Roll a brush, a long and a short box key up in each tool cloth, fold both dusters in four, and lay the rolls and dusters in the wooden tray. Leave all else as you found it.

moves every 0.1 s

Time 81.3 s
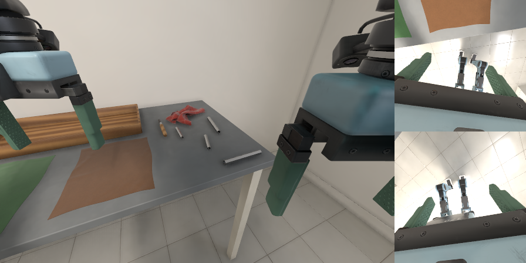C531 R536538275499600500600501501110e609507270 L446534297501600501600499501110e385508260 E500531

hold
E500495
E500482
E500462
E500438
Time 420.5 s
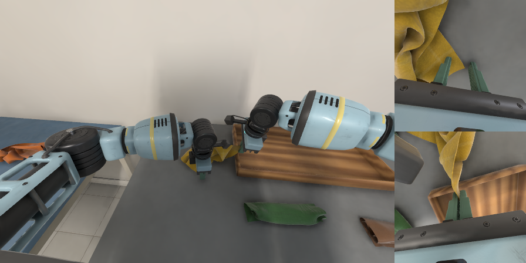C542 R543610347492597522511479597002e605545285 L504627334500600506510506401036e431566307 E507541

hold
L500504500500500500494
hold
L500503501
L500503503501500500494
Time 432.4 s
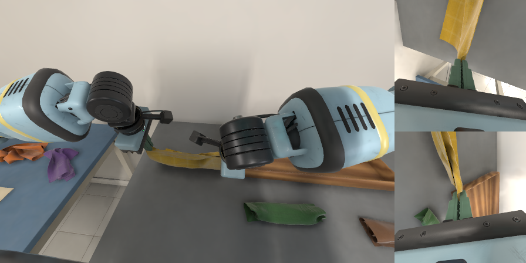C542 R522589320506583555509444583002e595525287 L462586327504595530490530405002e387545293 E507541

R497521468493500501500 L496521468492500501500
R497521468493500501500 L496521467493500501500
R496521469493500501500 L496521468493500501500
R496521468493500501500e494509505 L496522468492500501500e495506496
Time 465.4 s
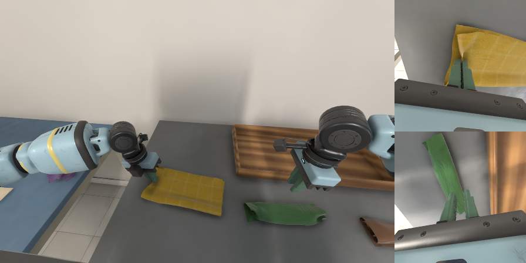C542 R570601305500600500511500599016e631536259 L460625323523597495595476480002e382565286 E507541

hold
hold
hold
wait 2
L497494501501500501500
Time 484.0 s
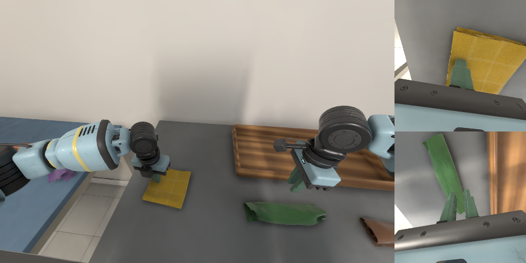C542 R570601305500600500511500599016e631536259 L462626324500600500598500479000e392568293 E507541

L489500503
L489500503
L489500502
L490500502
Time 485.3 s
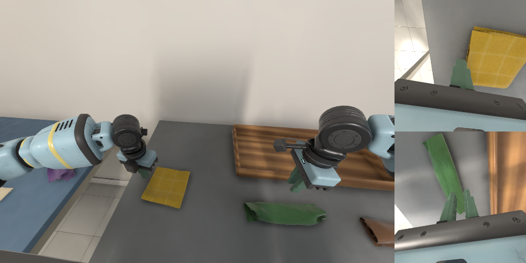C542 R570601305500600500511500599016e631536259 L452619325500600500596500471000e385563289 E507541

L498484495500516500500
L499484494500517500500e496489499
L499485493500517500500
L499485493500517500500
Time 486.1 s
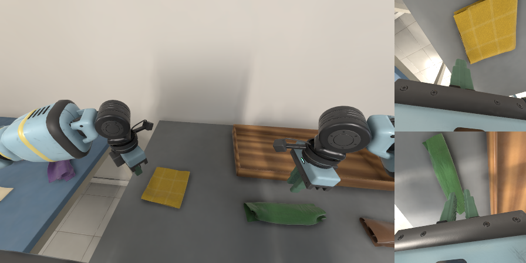C542 R570602305500600500511500599016e631536259 L451605319500600500570500428000e382557287 E507541

L499492497500510500500
L500496498
L500498499
hold
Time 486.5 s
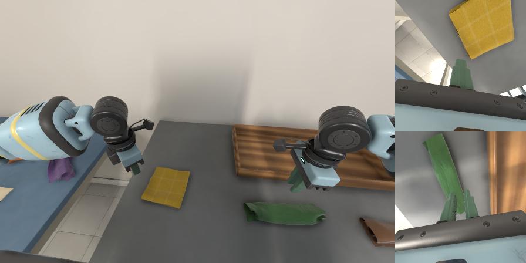C542 R570602305500600500511500599016e631536259 L451603318500600501563501422000e381556287 E507541

L500500500500500500500
hold
B500499500
B500497500
B500496500
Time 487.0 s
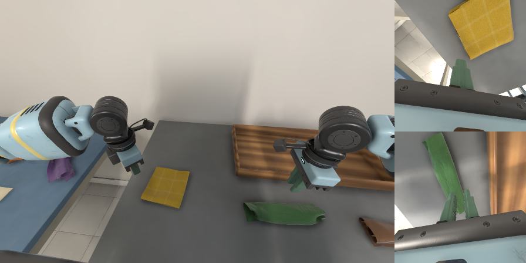C542 R570602305500600500511500599016e631536259 L451603318500600501563500422000e381556287 E507541

B500494500
B500492500
B500490500
B500488500
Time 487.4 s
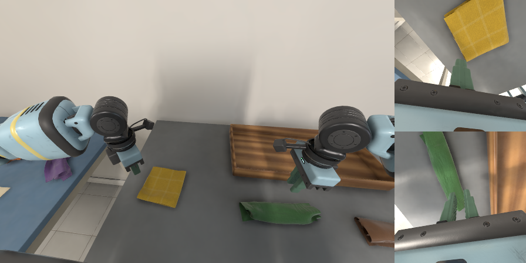C542 R570602305500600500511500599016e631536259 L451603318500600500563500422000e381556287 E507541

B500486500
B500484500
B500483500
B500482500
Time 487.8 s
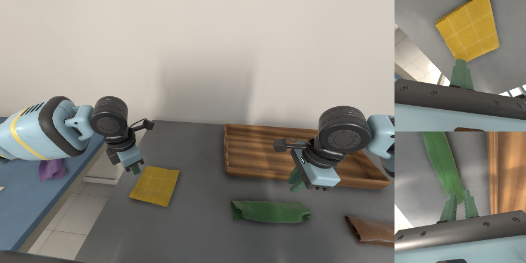C542 R570602305500600500511500599016e630536259 L451603318500600501563500422000e380556287 E507541

B500480500
B499478501
B499477501
B500475500
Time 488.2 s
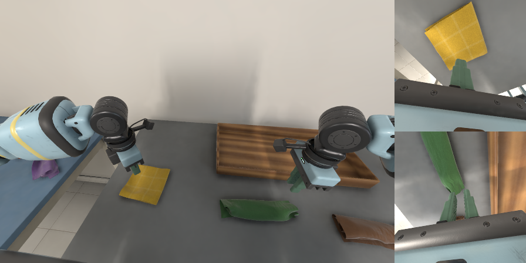C542 R570602305500600500511500599016e630536259 L451603318500600501563501422000e380556288 E507541

B500474500
B500472500
B500471500
B500470500
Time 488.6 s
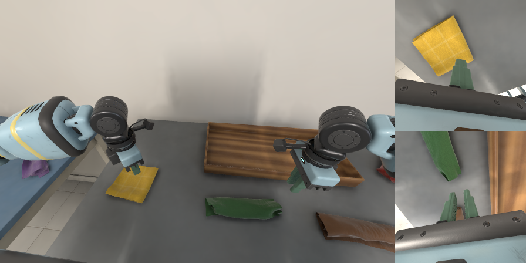C542 R570602305500600500511500599016e630536259 L451603318500600501563500422000e380556287 E507541

B500468500
B500467500
B500466501
B499466501
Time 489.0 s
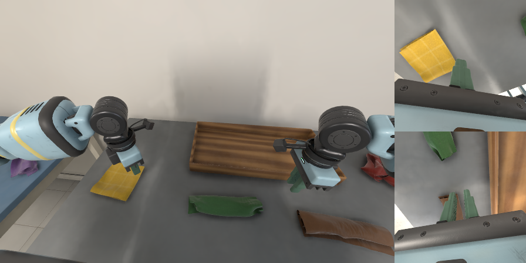C542 R570602305500600500511500599016e629536259 L451603318500600500563500422000e379556288 E507541

B499465500
B500464500
B500462500
B500462500
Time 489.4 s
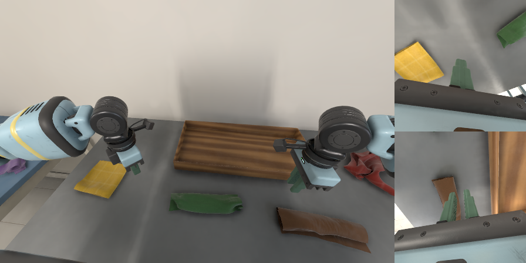C542 R570602305500600500511500599016e629536259 L451603318500600500563500422000e379556287 E507541

B500462500
B500461501
B499460501
B499460500
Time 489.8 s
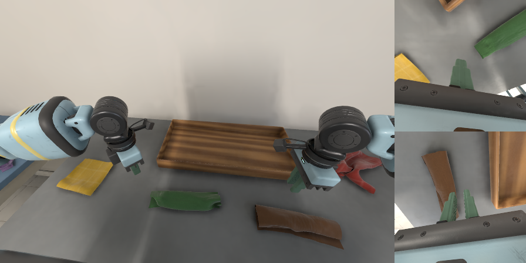C542 R570602305500600500511500599016e629536259 L451603318500600500563500422000e379556287 E507541

B500460500
B500460500
B500460501
B500460501
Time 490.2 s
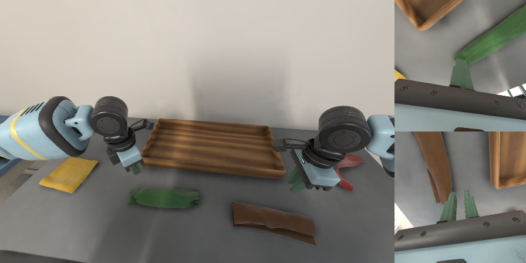C542 R570602305500600500511500599016e629536259 L451603318500600500563500422000e379556287 E507541

B500460500
B499460500
B499460500
B500460500
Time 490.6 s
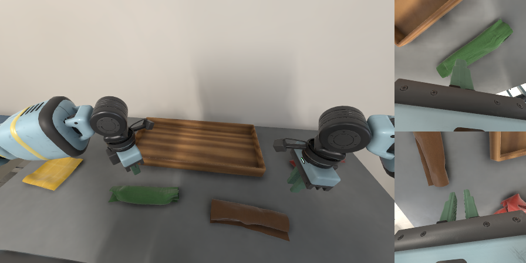C542 R570602305500600500511500599016e629536259 L451603318500600501563500422000e379556288 E507541

B500461500
B500462501
B500462501
B500462500
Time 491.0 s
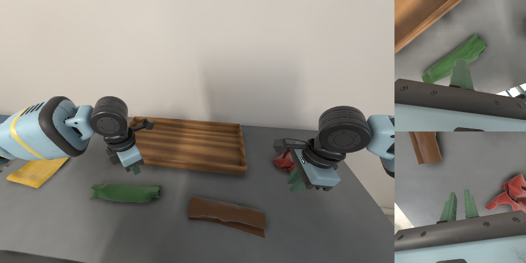C542 R570602305500600500511500599016e629536259 L451603318500600501563500422000e379556287 E507541

B499463500
B499464500
B500465500
B500466500
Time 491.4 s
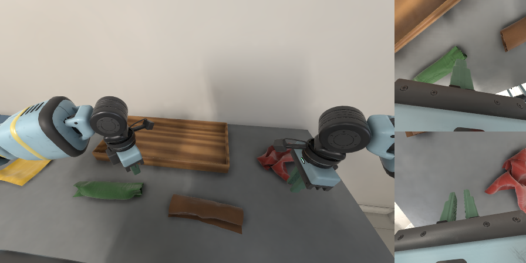C542 R570602305500600500511500599016e629536259 L451603318500600501563501422000e379556288 E507541

B500467501
B500468501
B500469500
B500471500
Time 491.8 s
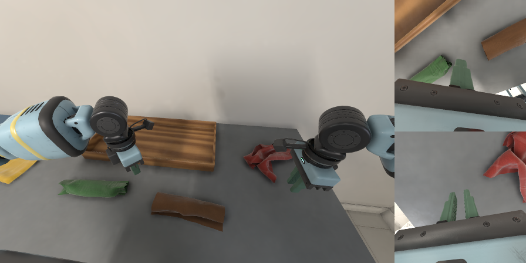C542 R570602305500600500511500599016e630536259 L451603318500600501563501422000e380556287 E507541

B500472500
B500473500
B499474500
B499476500
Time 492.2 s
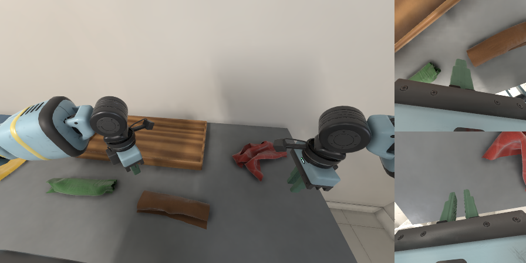C542 R570602305499600500511500599016e630536259 L451603318500600500563501422000e380556287 E507541

B500478500
B500479500
B500480501
B500482501
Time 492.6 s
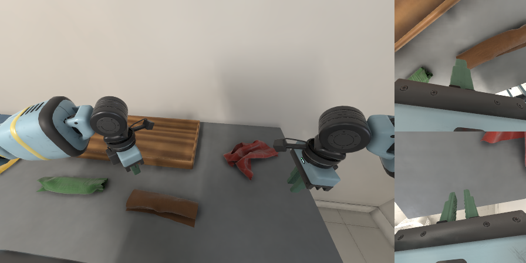C542 R570602305500600500511500599016e630536259 L451603318500600500563501422000e380556287 E507541

B500484500
B500486500
B500488500
B500489500
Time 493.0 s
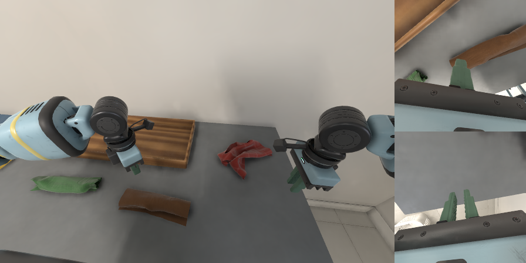C542 R570602305500600500511500599016e631536259 L451603318500600501563501422000e381556287 E507541

B500491500
B500493500
B500495500
B500496500
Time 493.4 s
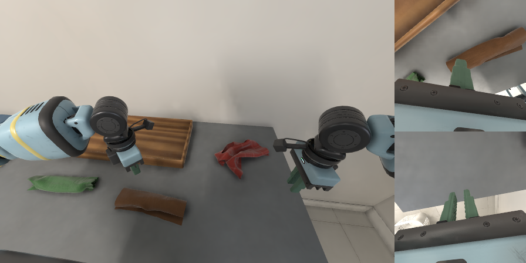C542 R570602305500600500511500599016e631536259 L451603318500600501563501422000e381556287 E507541

hold
hold
hold
hold
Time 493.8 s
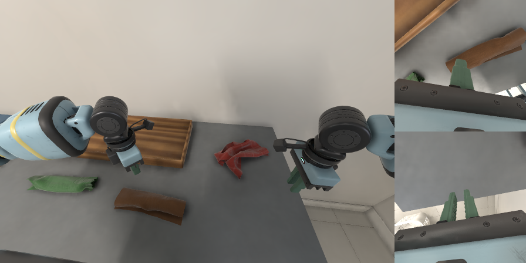C542 R570602305500600500511500599016e631536259 L451603318500600501563500422000e381556287 E507541

E489502
E468508
E448513
E445514
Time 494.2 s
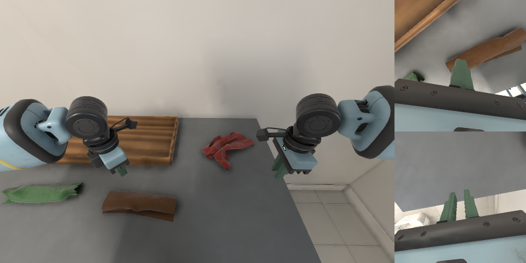C544 R559601315500600500497500600016e626536277 L439602311500600500573501432000e374555270 E499543

E461509
hold
hold
hold
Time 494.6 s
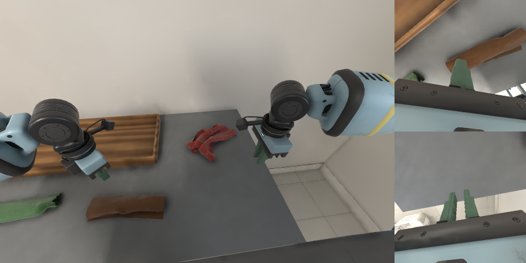C545 R550600320500600499487500599016e620535290 L431602304500600500580500439000e371555258 E493545

hold
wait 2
R496501501500500500520 L504500500500503500536
R491503503501499500500 L508500500500507500500
R486505505 L512500501500512500500
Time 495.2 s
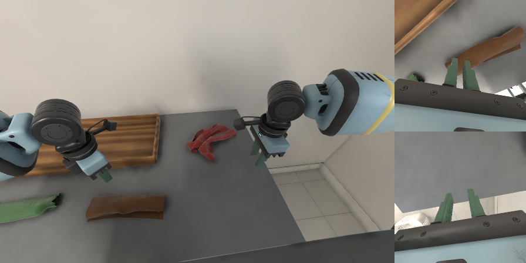C545 R548601321500600500486500599036e619535291 L433602304500600500576501435019e372555259 E493545

R483506506501499500500 L516500502500515500500
R482507507501498500500 L518500501500516500500
R481507507502498500500 L518500501500516500500
R481506507 L517500501500516500500
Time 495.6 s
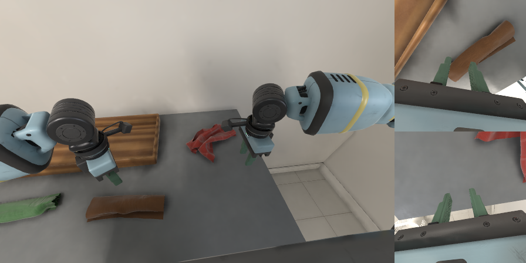C545 R540604324500600502484498599036e612536297 L440602305500600500559501419036e376556264 E493545

R481506506501499501500 L517500501500516500500
R481507506502498501500 L517499501500516500500
R482508507e483500510 L518499501500516499500
R480510508501498500500 L520500501500515499500
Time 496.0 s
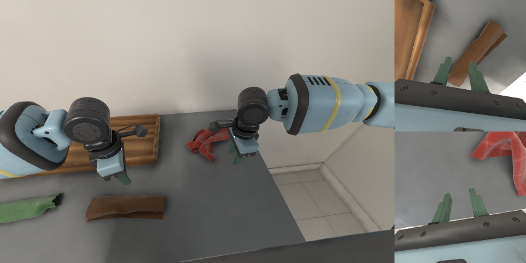C545 R532607326499600504482496598036e604537301 L448602305500600500537500407036e381556270 E493545

R478513510501498500500 L522500502500514500500
R475517511501497500500 L525500503500513500500e519497517
R475520512501497500500 L527500503500512500500
R479518511500497501500 L523500502500509500500
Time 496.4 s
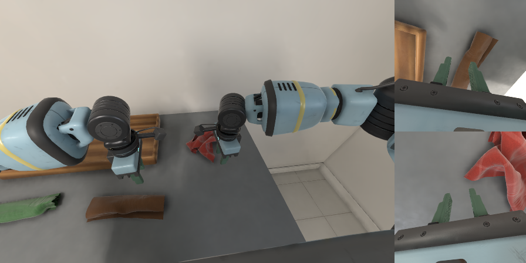C545 R521614331499600505478495597036e593541306 L459602307500600500518500402036e389556277 E493545

R485513508 L516500501500506500500
R492506504 L509500501500503500500
hold
hold
